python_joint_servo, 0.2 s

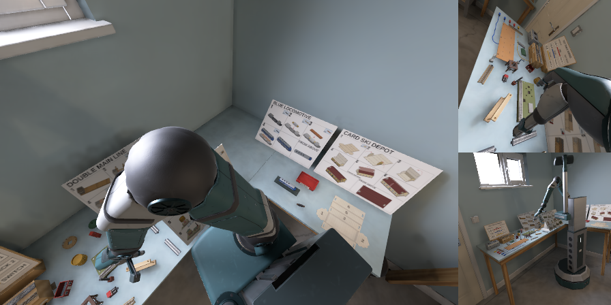R joints -65 19 133 -10 -11, 246 418 198, 11 -3 -99, 29 96 0, 72, tips 15 -12 123, 15 106 124, 6 43 74. Torso joints 772. Base. Camera 4 133 858, 53 -34 -78, -54 -84 0
arm.servo_j([-1.133, 0.334, 2.327, -0.175, -0.185])
arm.gripper.move(0.072)
arm.move_thumb(0.015, -0.012, 0.123)
arm.move_index(0.015, 0.106, 0.124)
arm.move_middle(0.006, 0.043, 0.074)
torso.move(0.772)
base.move(0.000, 0.000, 0.000)

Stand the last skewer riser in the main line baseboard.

arm.servo_j([-1.137, 0.446, 2.327, -0.289, -0.182])
arm.move_index(0.015, 0.106, 0.123)
